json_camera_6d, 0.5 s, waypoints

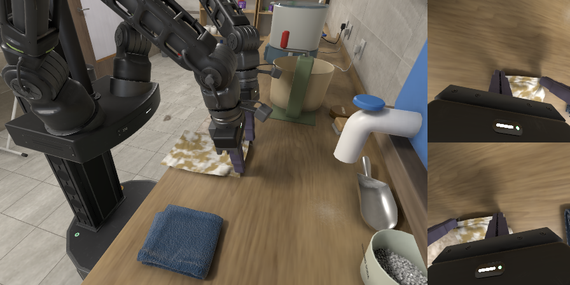R 64 59 591, 23 73 64, -23 68 -69, 2. L 108 -20 702, 13 92 38, -36 40 -85, 2. Camera 1296, 2 -82 -58
{"right": {"position": [0.064, 0.059, 0.591], "rotation": [0.945, -0.010, -0.326, -0.232, 0.681, -0.694], "gripper": 0.002}, "left": {"position": [0.108, -0.020, 0.702], "rotation": [0.925, 0.024, -0.378, -0.356, 0.397, -0.846], "gripper": 0.002}}

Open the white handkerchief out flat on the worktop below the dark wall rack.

{"right": {"position": [0.112, 0.072, 0.577], "rotation": [0.930, 0.029, -0.366, -0.292, 0.666, -0.687], "gripper": 0.005}, "left": {"position": [0.159, -0.007, 0.691], "rotation": [0.928, 0.024, -0.371, -0.348, 0.404, -0.846], "gripper": 0.002}}
